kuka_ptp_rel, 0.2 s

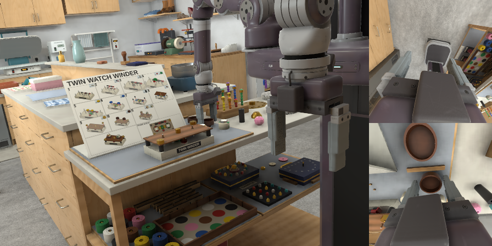R joints 101 72 -8 107 2 9 -17, -14 -568 37, 0 0 -100, -100 -8 0, 64. L joints -2 21 32 103 0 24 2, 405 175 195, 0 0 -100, 0 -100 0, 94. Torso joints 794. Base. Camera 842 469 401, -56 -79 -26, -79 60 -10

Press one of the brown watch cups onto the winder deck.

R: PTP_REL {A1 -0.06, A2 0.40, A3 0.06, A4 -0.44, A5 0.01, A6 -0.02, A7 0.05}
